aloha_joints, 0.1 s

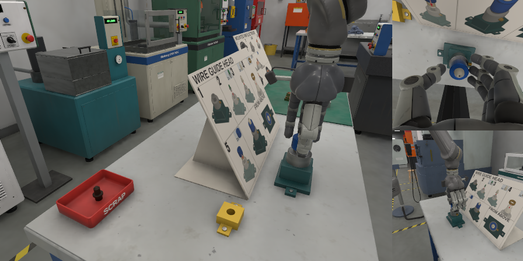R joints 13 36 -52 132 42 41 16, 260 -333 964, 0 0 -100, -67 -75 0, 54, tips 0 -40 176, 30 37 178, 0 37 178, -30 37 178. Torso joints 863. Base. Camera 671 30 1236, -33 -83 -46, -93 37 0
[0.223, 0.628, -0.899, 2.307, 0.727, 0.714, 0.287, 0.35, 0.000, -0.040, 0.176, 0.030, 0.037, 0.178, 0.000, 0.037, 0.178, -0.030, 0.037, 0.178, 0.863, 0.000, 0.000, 0.000]

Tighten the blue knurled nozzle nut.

[0.325, 0.562, -0.782, 2.308, 0.618, 0.646, -0.060, 0.35, 0.000, -0.040, 0.176, 0.030, 0.037, 0.177, 0.000, 0.038, 0.178, -0.030, 0.037, 0.178, 0.863, 0.000, 0.000, 0.000]
